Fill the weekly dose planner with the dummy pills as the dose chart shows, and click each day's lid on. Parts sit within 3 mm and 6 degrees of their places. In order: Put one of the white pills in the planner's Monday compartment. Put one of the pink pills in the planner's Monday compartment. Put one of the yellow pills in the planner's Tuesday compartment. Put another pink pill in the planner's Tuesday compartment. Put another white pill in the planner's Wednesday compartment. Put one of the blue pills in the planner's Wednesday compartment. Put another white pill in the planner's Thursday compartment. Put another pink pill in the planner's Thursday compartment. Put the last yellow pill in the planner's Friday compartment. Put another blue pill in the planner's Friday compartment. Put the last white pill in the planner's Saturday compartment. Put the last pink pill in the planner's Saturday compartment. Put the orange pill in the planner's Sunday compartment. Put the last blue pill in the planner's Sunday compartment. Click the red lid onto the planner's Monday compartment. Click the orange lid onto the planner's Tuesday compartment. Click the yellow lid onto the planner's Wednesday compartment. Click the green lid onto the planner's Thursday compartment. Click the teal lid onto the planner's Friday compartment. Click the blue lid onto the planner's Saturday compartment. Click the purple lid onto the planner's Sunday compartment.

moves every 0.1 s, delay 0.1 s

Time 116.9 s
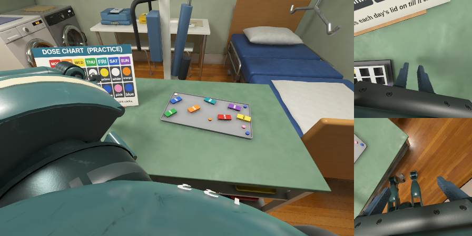C547 R597540255500600500571500429110e614496184 L431610350505599510589500455022e390534284 E545547

L556500496503516498500
L556500496503515497500e507505528
L556500496503515497500e510507532
L556500496503516497500e513505537
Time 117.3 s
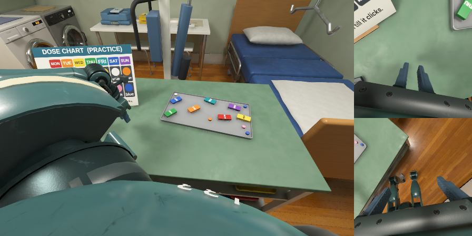C547 R597540255500600500571500429110e614496184 L455610349511599513576500436022e393536296 E545547

L556500496502516497500e518504539
L556500496502516497500e521505540
L556500496502516497500
L556500496502515496500
